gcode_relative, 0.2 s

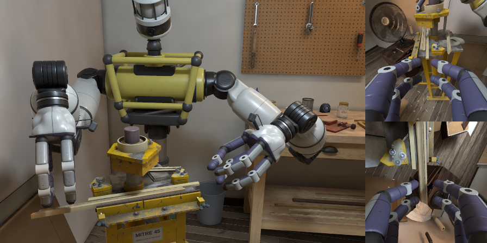R 979 -106 41, 44 18 -88, 81 36 47, 44, tips 30 -35 234, 29 35 235, -29 35 235, -29 -35 235. L 766 327 23, 42 -77 -47, -90 -42 -13, 26, tips 30 26 235, 29 -26 235, -29 -26 234, -29 26 235. Camera 1722 279 476, -96 -8 -28, -8 100 1

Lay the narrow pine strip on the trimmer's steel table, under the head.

T1 G91 G1 X-4.0 Y-0.9 Z27.9 A1.7 B-3.1 C0.0 S44.4
T2 G91 G1 X-7.5 Y16.5 Z18.2 A4.3 B2.1 C0.8 S26.8
